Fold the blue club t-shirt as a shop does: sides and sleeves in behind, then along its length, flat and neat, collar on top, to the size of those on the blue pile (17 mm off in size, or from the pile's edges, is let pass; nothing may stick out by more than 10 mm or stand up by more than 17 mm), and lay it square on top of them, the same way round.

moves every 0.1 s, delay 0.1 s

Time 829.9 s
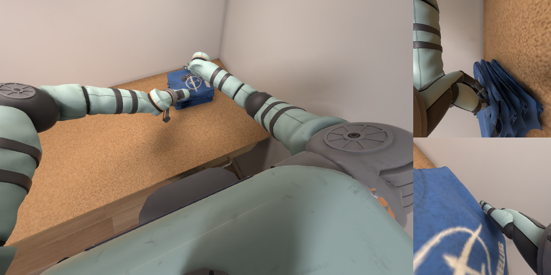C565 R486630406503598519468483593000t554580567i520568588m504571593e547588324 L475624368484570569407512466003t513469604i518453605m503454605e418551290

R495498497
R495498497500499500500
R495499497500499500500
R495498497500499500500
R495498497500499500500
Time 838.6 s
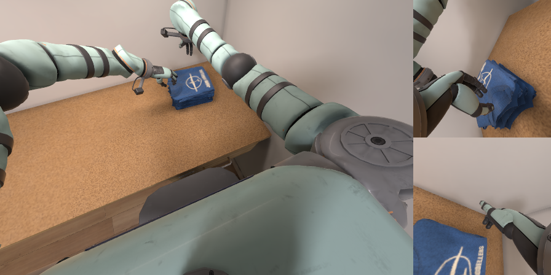C565 R481607407499598480508520598000t554580567i520568588m504571593e524562331 L460611371504596529407514466024t513479604i518442605m503442605e420536292

L490496501490501496500
L494497500493501497500
L497498499496501498500
L498499497
hold
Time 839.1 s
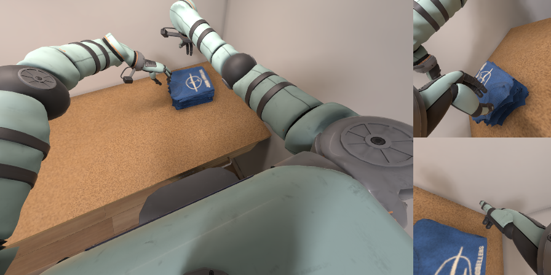C565 R481607407499598480508520598000t554580567i520568588m504571593e524562331 L456610373511599512407514466024t513479604i518442605m503442605e428545294

hold
R501498497
hold
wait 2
L501498496
hold
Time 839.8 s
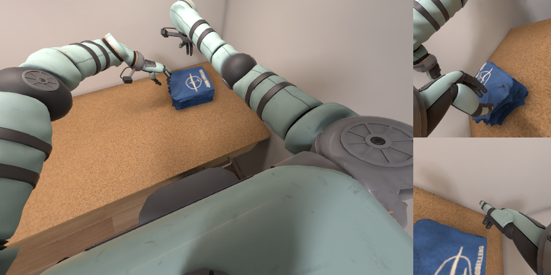C565 R481607407499598480508520598000t554580567i520568588m504571593e524562331 L455610373511599512407514466024t513479604i518442605m503442605e428545293

L500498496
hold
hold
R502498499500501501500
R502499500501503501500
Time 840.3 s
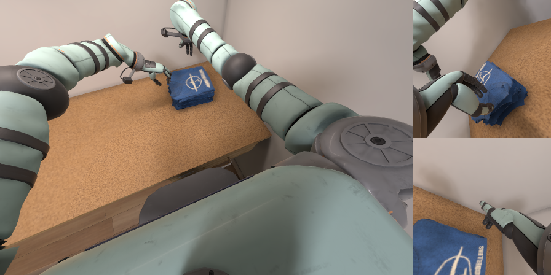C565 R481607407499598480508521598000t554580567i520568588m504571593e524562331 L455610372511599512407514466024t513479604i518442605m503442605e427544293

R504499502503505502500
R505500505504506502500
R506501507505508503500
R507501508506510503500
R507501509506510503500
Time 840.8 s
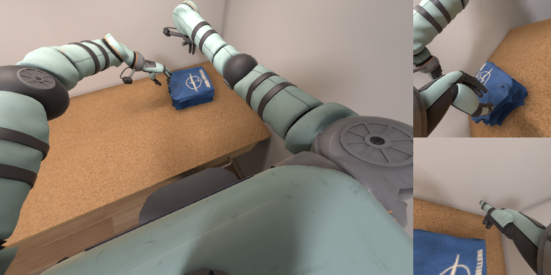C565 R483608411492599486519515597000t554580567i520568588m504571593e525562332 L455610372511599512407514466024t513479604i518442605m503442605e427544293

R507501509506510503500
R507501509506510503500
R507501509505509503500
R506501507505508503500
R505500505505508503500
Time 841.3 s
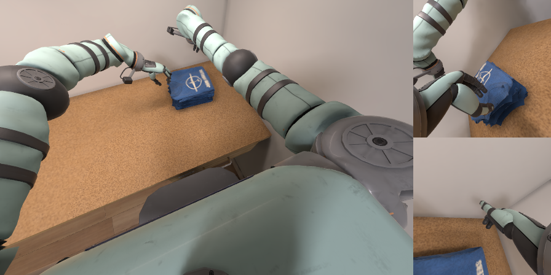C565 R486610418485599499536507593000t554580567i520568588m504571593e524560332 L455610372511599512407514466024t513479604i518442605m503442605e427544293

R504500502503506502500
R503498500502503501500
hold
hold
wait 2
R501499494500499499500 L500497497t500501500
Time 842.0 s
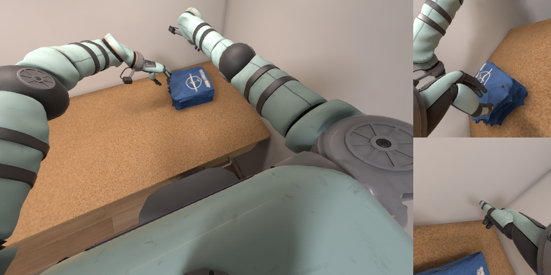C565 R487610421482598504543504590000t554580567i520568588m504571593e521556332 L455610372511599512407514466024t513479604i518442605m503442605e427544293

R501499491501498499500 L499497497t500502500i500498500m500498500
R502499486501496498500 L497497496
R502500483501494497500 L496496495t500503500i500497500m500497500
R501502480501492496500e520526496 L494495494t500503500i500497500m500497500
R501503478501490495500 L492495494t500503500
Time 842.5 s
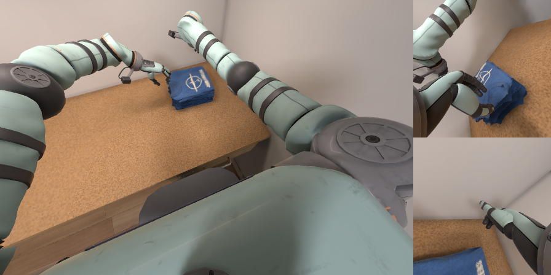C565 R487611416485599504538502593000t554580567i520568588m504571593e529569331 L454609372511599512407514466028t513481604i518440605m503440605e426543293

R501504478501489494500 L491495494t500504500i500496500m500497500
R501504479502489494500 L490494494t500503500i500498500
R501505481502489495500 L490494494t500505500i500495500m500495500
R501506484501489495500 L490494494t500502500i500498500m500498500
R501507486501489494500 L491494494t500505500i500495500m500495500
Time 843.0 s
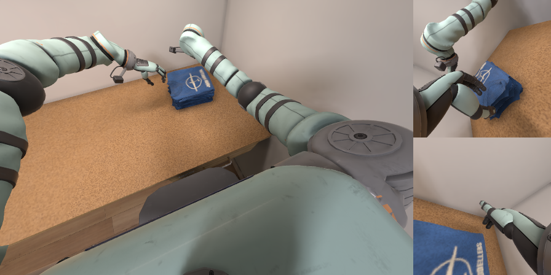C566 R488614406495600506518495598000t554580567i520568588m504571593e540582327 L449607370511599512407514466038t512486604i518435605m503435605e421539292

R502507488502489494500 L491494494t500502500i500498500m500498500
R502508490502489494500 L491495494t500506500i500494500m500494500
R502508491501489495500 L490495494t500502500i500498500m500498500
R502508493501489495500 L491495495t500506500i500494500m500494500
R502508495502489495500 L492495495t500502500i500499500m501498500
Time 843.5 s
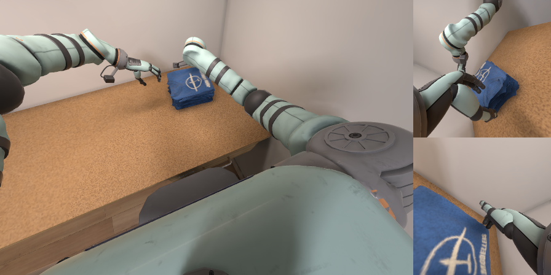C565 R489619400504599509496491600000t554580567i520568588m504571593e546587325 L444605368511599512407514466049t512491604i518429605m503429605e416536290

R502507497501491495500 L494495496t500505500i500496500m501495500
R502505498501493496500 L495496496t501503500i500498500m500498500
R502503499501495498500 L496497497t501504500i500497500m500497500
R501501499 L498497497
R500500499500499500500
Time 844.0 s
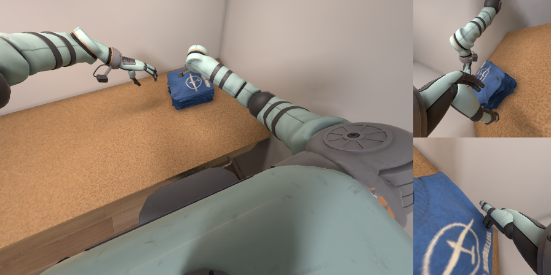C565 R491623399511599513479490597000t554580567i520568588m504571593e550588324 L440603367511599512407514466059t513496605i518425605m503425605e414535289

hold
hold
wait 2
L500499499
R500498499
hold
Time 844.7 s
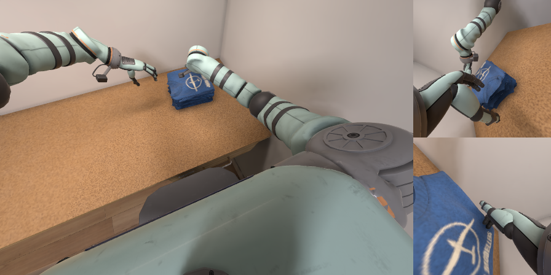C565 R491624399510599513478490597000t554580567i520568588m504571593e550588324 L440603367511599512407514466061t513498605i518424605m504424605e414535289

R500498499 L501498498
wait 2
R500500499
R500502499
R500503499
R500503499
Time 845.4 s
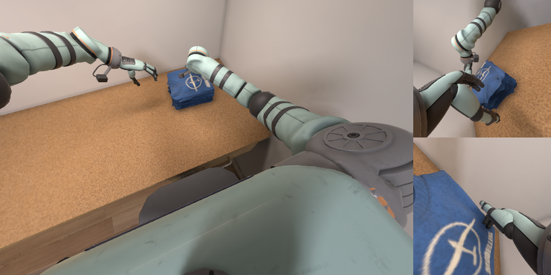C565 R490625399510599513479490597000t554580567i520568588m504571593e550588324 L440603367511599512407514466061t513498605i518424605m504424605e414535289

R500502499
R500502499
R500501500
hold
R499498500
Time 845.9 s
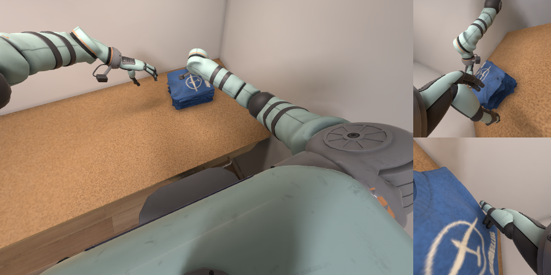C565 R490627400510599513479490597000t554580567i520568588m504571593e549588324 L440603367511599512407514466061t513498605i518424605m504424605e414535289

R499498501
hold
R500498500
R499498501
R499497501
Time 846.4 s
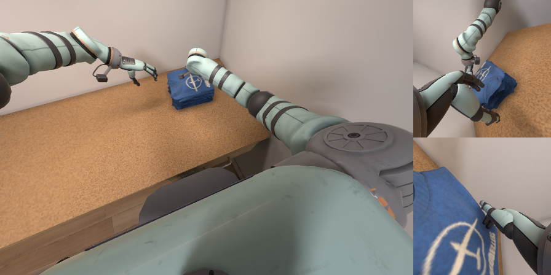C565 R490627401510599513478490597000t554580567i520568588m504571593e549587325 L440603367511599512407514466061t513498605i518424605m504424605e414535289

R500496500
R500494499
R500493499
R501493499
R501493499
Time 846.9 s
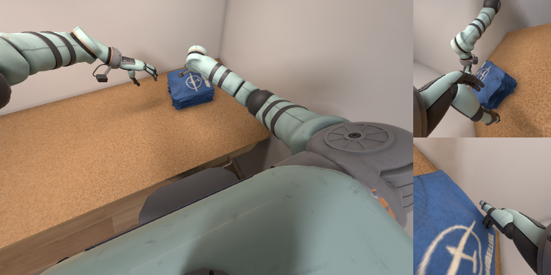C565 R490625401510599513478490597000t554580567i520568588m504571593e548587325 L440603367511599512407514466061t513498605i518424605m504424605e414535289

R500494498
R500493498
R500493499
hold
hold
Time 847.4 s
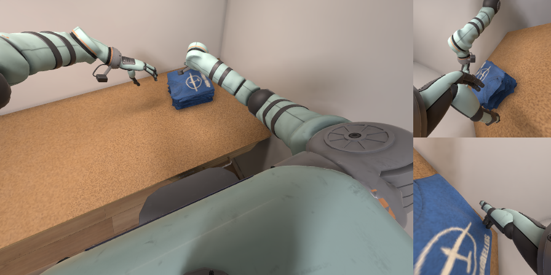C565 R490622401510599513478490597000t554580567i520568588m504571593e548586325 L440603367511599512407514466061t513498605i518424605m504424605e414535289

hold
R500497498500501500500
R500496498500502501500
R499494499499504502500
R499493499499506503500
R499491500499509504500e493494503
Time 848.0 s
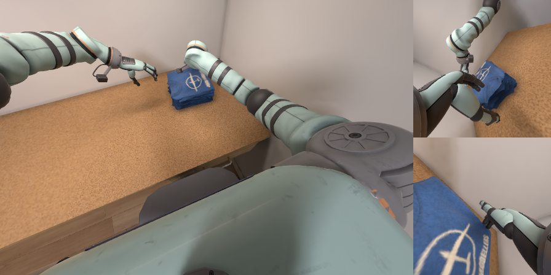C565 R489621401509599511483490598000t554580567i520568588m504571593e547586325 L440603367511599512407514466061t513498605i518424605m504424605e414535289

R498490502499510505500
R498489503498510505500
R498490504498511506500
R498490506499511506500
R499490508499511505500
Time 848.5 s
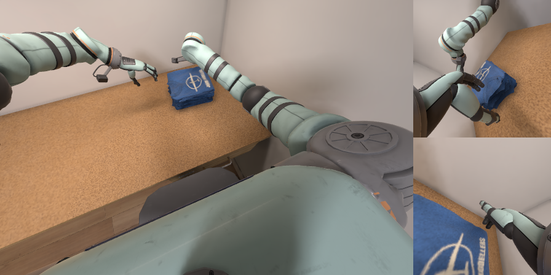C565 R488616404500600507504493600000t554580567i520568588m504571593e543584327 L440604367511599512407514466061t513498605i518424605m504424605e414535289

R499491510498511505500
R500491511498511506500
R500491513499511506500
R500492515499511505500
R501493516499511505500
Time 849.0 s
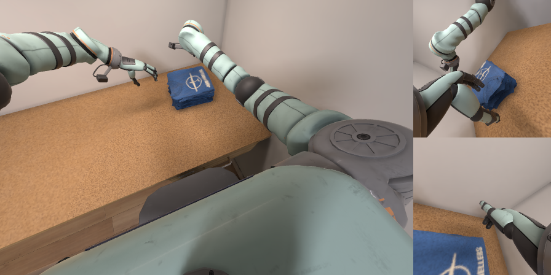C565 R487613411491599504526498597000t554580567i520568588m504571593e536577329 L440604367511599512407514466061t513498605i518424605m504424605e414535289

R501493516499511505500
R500494515499509505500
R501495511499507504500
R501496507500505502500
R502496502501503501500e475468499
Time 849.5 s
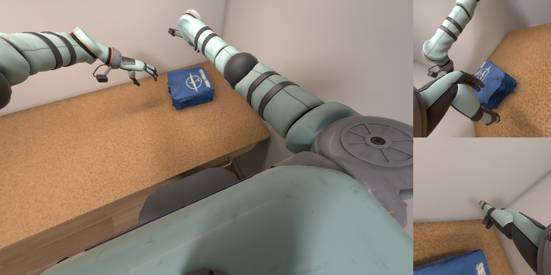C565 R487611420483598503542504591000t554580567i520568588m504571593e525562332 L440604367511599512407514466061t513498605i518424605m504424605e414535289

R504495498e488484499 L500498498
Re496496500
hold
hold
hold
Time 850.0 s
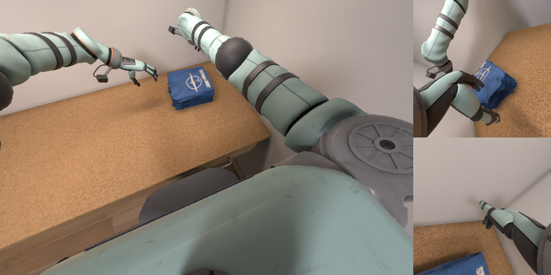C565 R487610421483598505543503590000t554580567i520568588m504571593e518553331 L440604367511599512407514466061t513498605i518424605m504424605e414535289

hold
R501498495500499500500e508511502 L499498497
R500497494e516520503 L498498495i500499500
R500495493501498500500e518524502 L498497493
R499493491502496499500e519523500 L496496492t500501500i500498500m500499500
R498491488503494499500e518523499 L493495489
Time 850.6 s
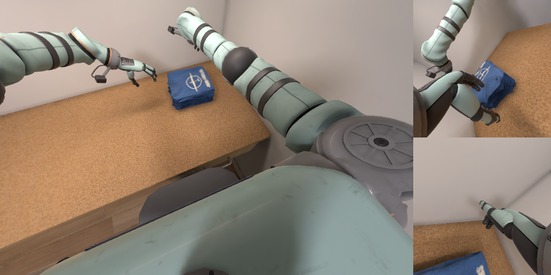C566 R487609420483598505542503591000t554580567i520568588m504571593e524560332 L439603365511599512407514466062t513498605i518423605m504424605e412534288

R497490485504493499500 L491496486t500502500i500498500m500498500e487496493
R495489483504492499500 L489495484m500498500e485495491
R493488481504490499500 L487494483t500503500i499498500m500497500e485493490
R492486479505489498500 L485493481
R492487477506489498500 L484494479t500502500i500498500m500498500
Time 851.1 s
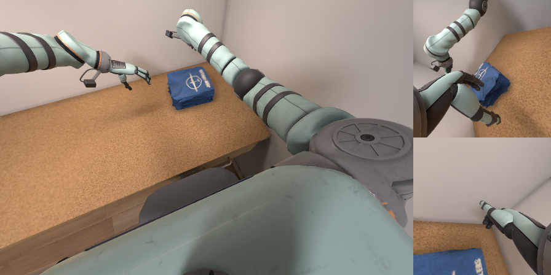C565 R484605413484598510528495596000t554580567i520568588m504571593e535574331 L434602359511599512407514466067t513500604i518421605m504421605e404529283

R492487475506488498500 L485493479t500502500i500498500m500498500
R491487473506488498500 L484493479t500502500i500497500m500497500
R491487472506489498500 L484493479t500502500i500498500
R490488472505488498500 L484494479t500502500i500498500m500497500
R490489471505488498500 L484494480t500502500
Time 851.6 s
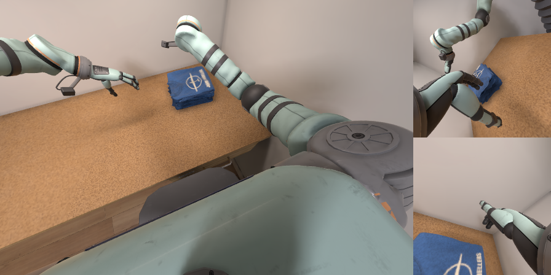C565 R480598400486597519506482598000t554580567i520568588m504571593e543584327 L425599348511599512407514466074t513504604i518417605m504417605e394522274

R490489470506488498500e509507496 L485493480t500502500i500498500m500498500
R490489468506488498500e508506497 L485493479
R490489467505489497500 L484493479t500502500i500498500m500498500
R489490466505489497500 L484494480m500498500
R488491466505488498500 L485494480t500502500i500498500m500497500
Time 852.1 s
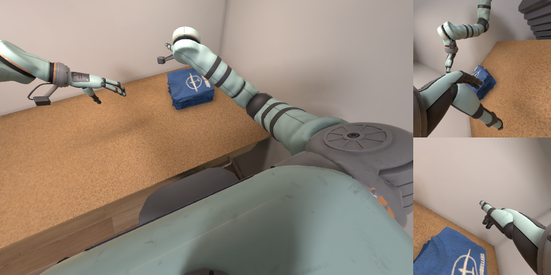C565 R474593385485596526485472595000t554580567i520568588m504571593e547589324 L417596338511599512407514466080t513507604i518414605m503415605e387517264

R489491467505489499500 L486494481
R491492468505490498500 L487494483t500502500m500498500
R492493472504491498500e501502498 L489494485
R493494476503493499500e501500500 L491495487i500497499m500499500e493501488
R495495481503495499500e499501499 L493496490t500501500e494503491
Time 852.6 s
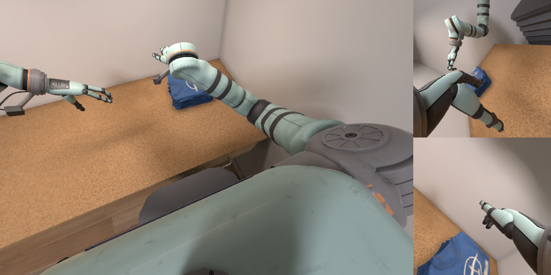C565 R468589366483593532463463586000t554580567i520568588m504571593e549593321 L408593327511599512407514466081t513509604i518414605m503411606e382515256

R496496485502495499500 L494497493t500501500e496502493
R498497490 L497497495
R499498493501498500500 L499498496
hold
hold
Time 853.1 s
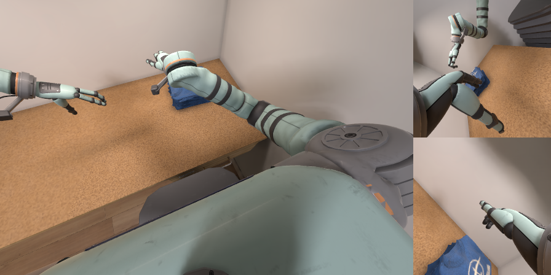C565 R465587359482592535457461581000t554580567i520568588m504571593e549593320 L405593324511599512407514466081t513510603i518411604m503411606e379515251

hold
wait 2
R502498500 L502498500
hold
R502499499 L502498500
hold
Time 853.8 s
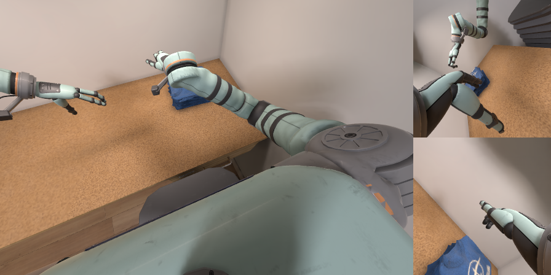C565 R465587359481592535456461581000t554580567i520568588m504571593e549593320 L405593324511599512407514466081t513510603i518411604m503411606e379515252

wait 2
Rt506492505i499502505m500501501
Rt510469519i499509513m499505505
Rt496443532i498516515m499511509
Rt465427531i499517509m499515509
Rt453438518i499510503m500510506
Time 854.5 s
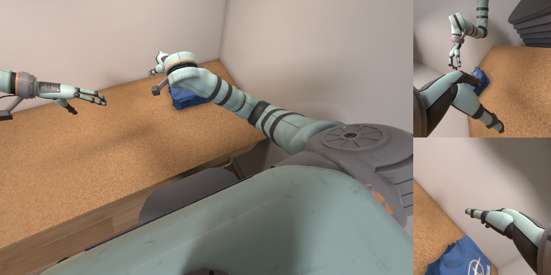C565 R466587359481592535456461581027t560541593i518582603m504580601e549593320 L405593324511599512407514466081t513510603i518411604m503411606e379515252

Rt461464505m500506503
Rt479482497i500501500m500503501
hold
hold
hold
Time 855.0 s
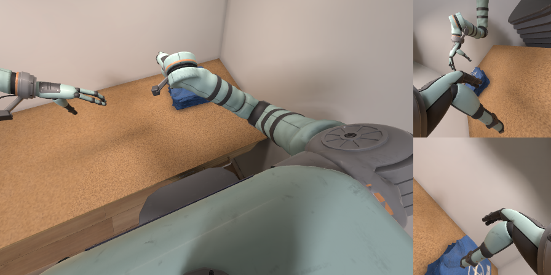C565 R466587359481592535456461581081t513491603i518589604m503589605e549593320 L405593324511599512407514466081t513510603i518411604m503411606e379515252

hold
hold
hold
hold
hold
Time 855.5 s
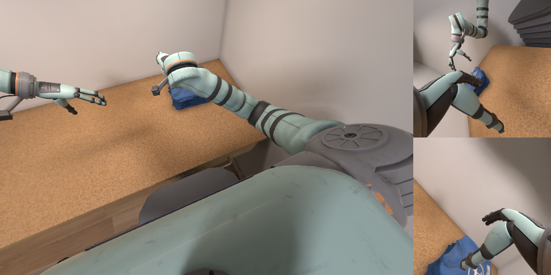C565 R466587359481592535456461581081t513490603i518589604m503589605e549593320 L405593324511599512407514466081t513510603i518411604m503411606e379515252

hold
hold
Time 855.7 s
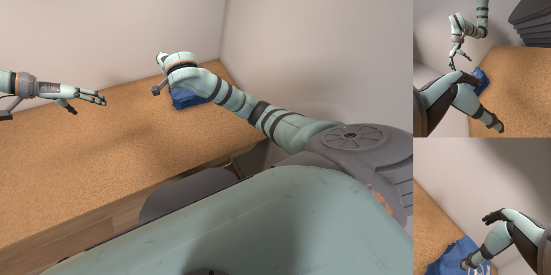C565 R466587359481592535456461581081t513490603i518589604m503589605e549593320 L405593324511599512407514466081t513510603i518411604m503411606e379515252

hold
hold
hold
hold
hold
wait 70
done
